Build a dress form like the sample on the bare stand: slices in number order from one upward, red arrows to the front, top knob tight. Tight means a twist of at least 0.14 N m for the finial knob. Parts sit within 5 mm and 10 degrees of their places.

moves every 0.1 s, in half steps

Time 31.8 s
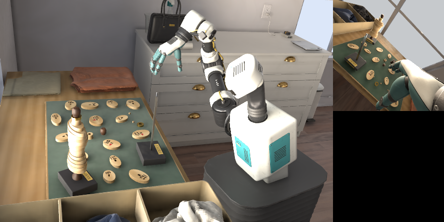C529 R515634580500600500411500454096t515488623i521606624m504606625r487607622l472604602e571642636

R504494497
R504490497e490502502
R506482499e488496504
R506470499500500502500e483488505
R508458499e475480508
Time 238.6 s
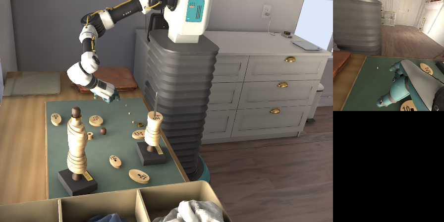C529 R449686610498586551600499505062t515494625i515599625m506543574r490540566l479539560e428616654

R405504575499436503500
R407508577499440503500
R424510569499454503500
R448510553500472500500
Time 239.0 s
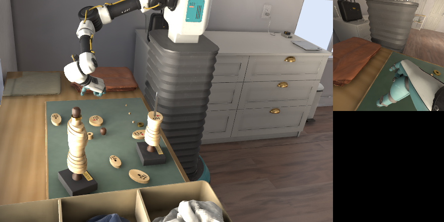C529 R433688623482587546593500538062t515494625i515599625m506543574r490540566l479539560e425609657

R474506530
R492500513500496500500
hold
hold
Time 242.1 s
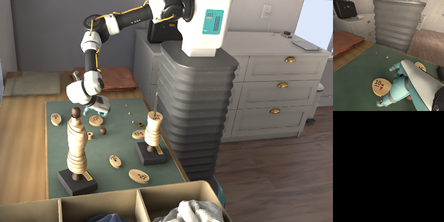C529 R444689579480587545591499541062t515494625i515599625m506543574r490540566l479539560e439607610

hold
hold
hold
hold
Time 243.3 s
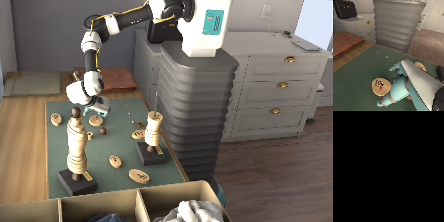C529 R444689579480587546591499541062t515494625i515599625m506543574r490540566l479539560e439607610

hold
hold
hold
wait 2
R502508506
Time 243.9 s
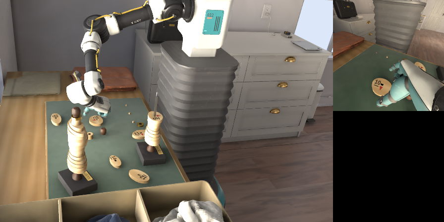C529 R444689579480587546591500541062t515494625i515599625m506543574r490540566l479539560e439607610

R501518510
hold
R501504504
hold
hold
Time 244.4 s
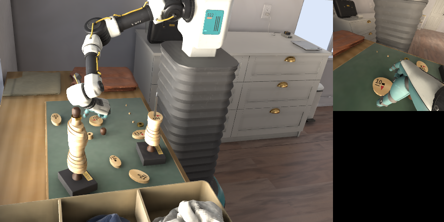C529 R444692580480587546591500541062t515494625i515599625m506543574r490540566l479539560e440610612

hold
R498506507t500504500i500494500
R495518512
R494528515500498500500i500495500
R497530513t500503500i500495500
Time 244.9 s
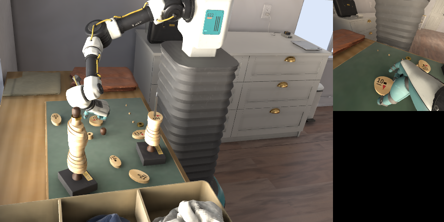C529 R443696582480587546591499542055t515498625i515593625m506543574r490540566l479539560e441614613

R499526508t500503500i500494500
R501520504t500503500
R503512500t500503500i500495500
R503506500t500503499i500494500
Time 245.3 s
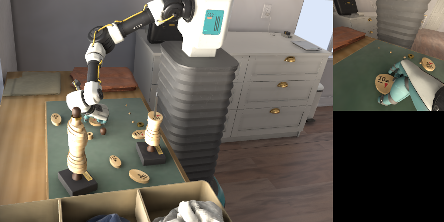C529 R443701583480587545591499542049t515501625i515587625m506543574r490540566l479539560e444620614

Rt500503499i500494500
Rt499504500i500495500
Rt499506500i500495500
Rt500506500i500495500
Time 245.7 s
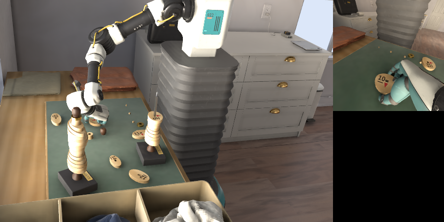C529 R443701583479587545591500542042t515505624i515580625m506543574r490540566l479539560e444620614

Rt500505500i500495500
Rt500501500i500499500
Rt500510500i501490499m500500499r500500499l500500499
Rt501521498i503480496m500500497r500500497l501500497
Rt501528496i503474494
Rm500500497r500500497
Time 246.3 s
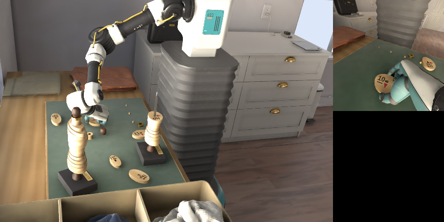C529 R443701583479587545591500542037t515509624i516577625m506543571r490540564l479539557e444620614

Rt501529496i502474494m500500497r500500497l501500497
Ri503474494m500500497
Rm500500497r500500497
Rm500500497r500500497l500500498
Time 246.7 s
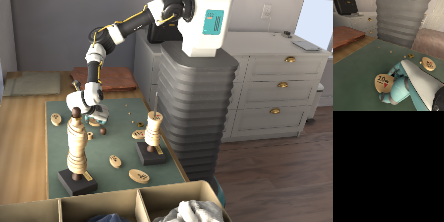C529 R443701583479587545591500542036t515509624i515577625m506544568r491540560l479539555e444620614

hold
Rm500500497r500501498l500501498
hold
R505488496
R507472489500504500500t502528496m500501498r499501499l500501499
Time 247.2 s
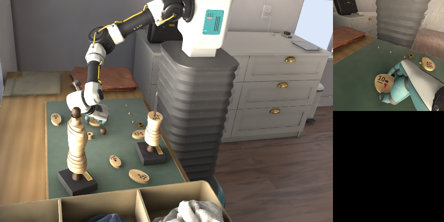C529 R443700582480587545591499542036t515509624i515577625m506544564r491540558l479540552e444620614

R515452472501516502500
R526436447501534502500
R537424422500552500500r500501499l500501499
R542420407500562500500
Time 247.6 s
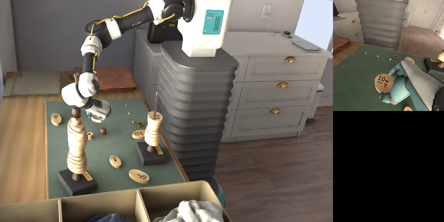C529 R448688571491586549598500518037t515509624i515577625m506545563r490541557l478541551e441612609

R546422402500566500500
R546428402500568500500r500502499
R546434402500568500500
R549440399500570500500
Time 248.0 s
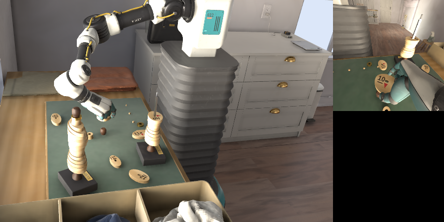C529 R457675551513586549596500473037t515509624i515577625m506545563r490543556l478542551e440605603

R550450401500568500500
R550460401498568501500
R550472401498568501500
R551482402498570501500
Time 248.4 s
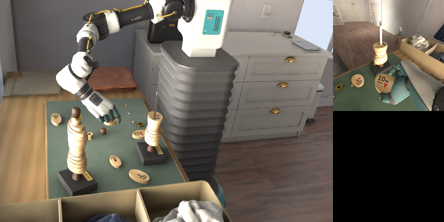C529 R466668530533586538574501433037t515509624i515577625m506545563r490543556l478542551e440601601

R553494404499570498500
R551504408498568501500
R550512414498564501500
R547516422498558501500
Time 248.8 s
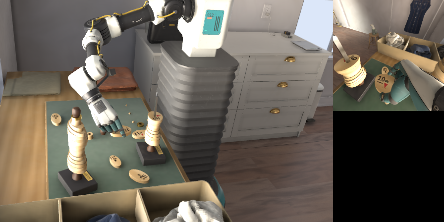C529 R475669512546586520539501408037t515509624i515577625m506545563r490543556l478542551e442607602

R542514428498554501500
R538510434498552501500
R537498438498550501500
R536488441498548501500
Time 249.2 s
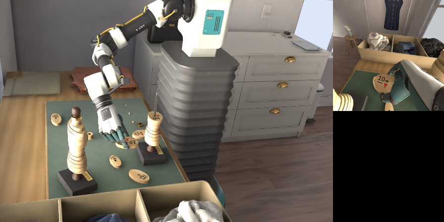C529 R481671500550586506510501400037t515509624i515577625m506545563r490543556l478542551e449621601

R532472447498548501500
R525456458498548501500
R517440473498548501500
R508432488498548501500
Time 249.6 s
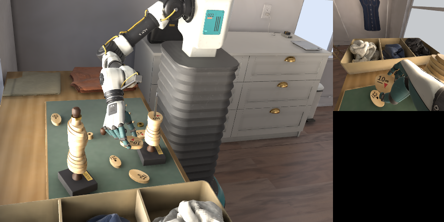C529 R486662489549587487474501403037t515509624i515577625m506545563r490543556l478542551e456630600

R500428500498550501500
R495424509500552500500
R494416515500558500500
R494408515500562500500
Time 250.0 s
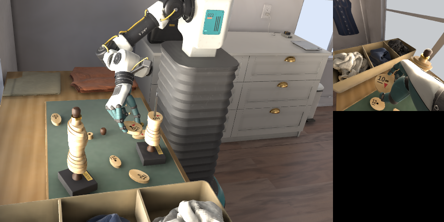C529 R484647491540587471441500419037t515509624i515577625m506545563r490543556l478542551e455630600

R498406510500564500500
R500406503500564500500
R508414494500562500500
R514420483503560500500
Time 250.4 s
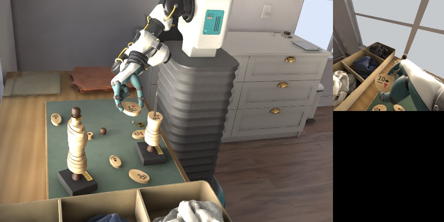C529 R483629490525586455413500451037t515509624i515577625m506545563r490543556l478542551e473638587

R522434476503550500500
R522446471503534500500
R518464477501518502500
R508480488t504528496
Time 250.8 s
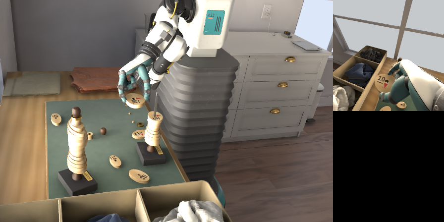C529 R486620485515587452404500471037t515509624i515577625m506545563r490543556l478542551e497637571

hold
hold
hold
Rt501528496
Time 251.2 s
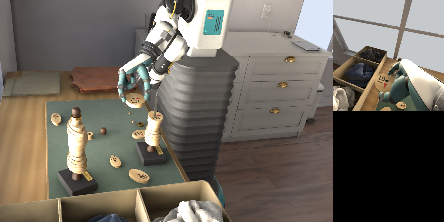C529 R485620484515587452404500471037t517509625i515577625m506545563r490543556l478542551e498637570

hold
hold
R504496505
Rt500528496
hold
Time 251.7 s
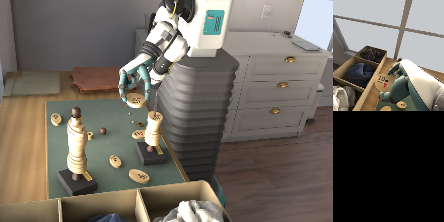C529 R486620485515587452404500471037t517509625i515577625m506545563r490543556l478542551e499637570

hold
hold
B494504500
B484510500
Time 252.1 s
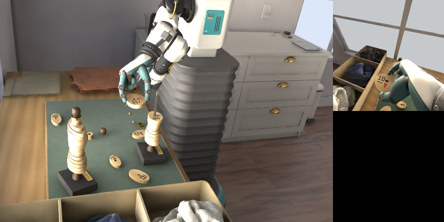C529 R486621485515587453404500471037t516509625i515577625m506545563r490543556l478542551e499637571

B471517500
B461522501
B452527501
B446531501
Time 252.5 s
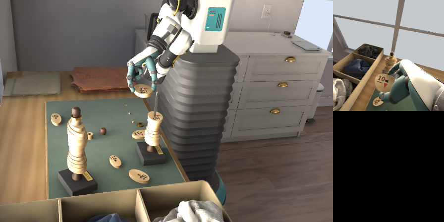C529 R491620505515587452404500471037t516509625i515577625m506545563r490543556l478542551e503637588

B444533500
B445533500
B447531500
B453528501
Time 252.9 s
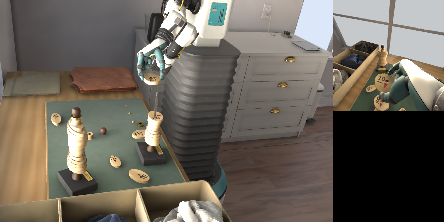C529 R498620531515587452404500471037t516509625i515577625m506545563r490543556l478542551e510637613

B461523501
Rt500528496 B471517500
B483510500
hold
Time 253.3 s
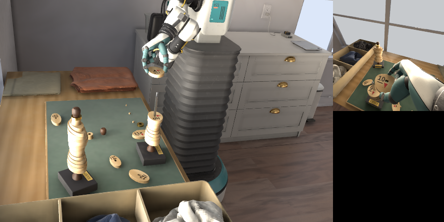C529 R501620543515586452404500471037t515509624i515577625m506545563r490543556l478542551e513637628

hold
hold
hold
hold
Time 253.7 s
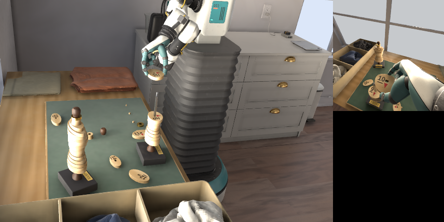C529 R501621541515587452404500471037t515509624i515577625m506545563r490543556l478542551e513637627

hold
hold
hold
hold
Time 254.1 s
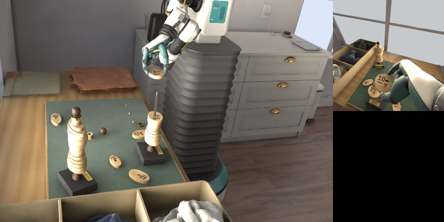C529 R501620542515587452404500471037t515509624i515577625m506545563r490543556l478542551e513637628

hold
hold
R501514504
R500532503
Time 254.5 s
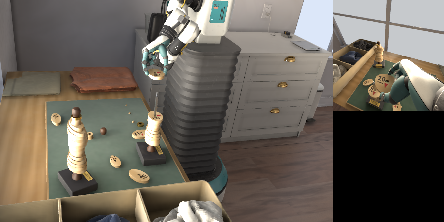C529 R501622542515587452404500470037t515509624i515577625m506545563r490543556l478542551e513637628

R497542503
R498532501
R500518503
R503504503t503528496
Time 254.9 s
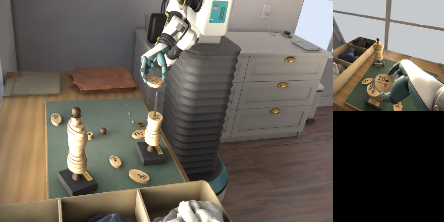C529 R500629542515587452404500470037t515509624i515577625m506545563r490543556l478542551e512641632

hold
hold
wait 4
R500496503
hold
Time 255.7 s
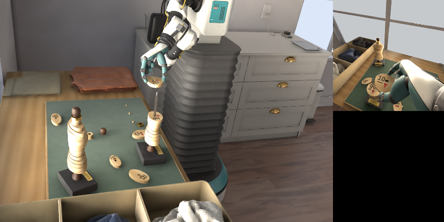C529 R500629542515587452404500470037t516509624i515577625m506545563r490543556l478542551e512641632

hold
hold
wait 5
R510494481
R518494459
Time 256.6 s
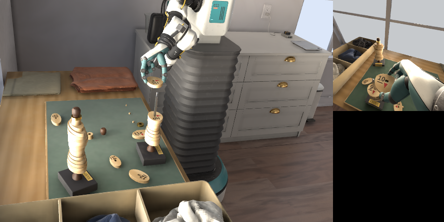C529 R500629541515587452404500471037t516509624i515577625m506545563r490543556l478542551e512640631

R525496443
R525498445
R518498462
R509498480
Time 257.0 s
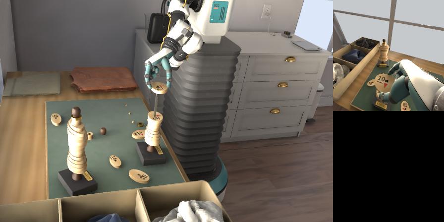C529 R505629529515587453404500471037t516509624i515577625m506545563r490543556l478542551e520636625

R502500496
R501500502
hold
hold
hold
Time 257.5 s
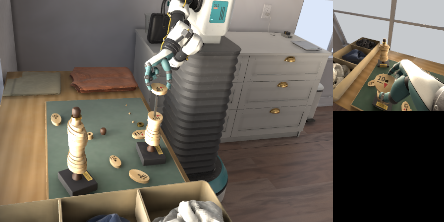C529 R505630529515587452404500471037t516509624i515577625m506545563r490543556l478542551e521636625

R503498503
R503502503
R503504503
R501502502
